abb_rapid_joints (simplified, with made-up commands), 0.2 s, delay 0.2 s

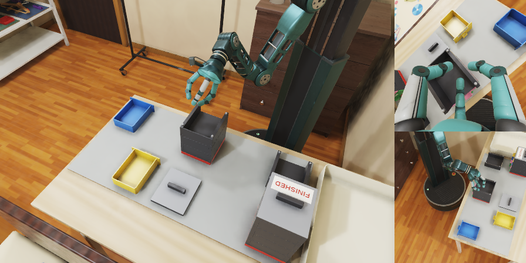R joints 5 20 125 39 -79 134, 584 51 226, 62 11 -78, -48 -73 -49, 36, tips 0 -26 152, 23 13 152, -23 13 152. Torso joints 690. Base. Camera 947 693 900, -33 -57 -76, -87 49 1
MoveAbsJ [4.5,19.9,125.3,38.6,-79.1,133.6], v10, fine, tool0;
g_MoveTo 35.9;
Set_thumb [0.0,-25.9,152.2];
Set_index [22.8,13.2,152.3];
Set_middle [-22.9,13.2,152.3];
Set_torso [690.5];
Set_base [0.0,0.0,0.0];

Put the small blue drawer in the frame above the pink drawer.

MoveAbsJ [8.2,24.0,113.8,24.4,-76.1,128.5], v300, fine, tool0;
g_MoveTo 36.2;
Set_thumb [0.0,-26.0,152.2];
Set_index [22.7,13.4,152.6];
Set_middle [-23.6,13.8,152.3];
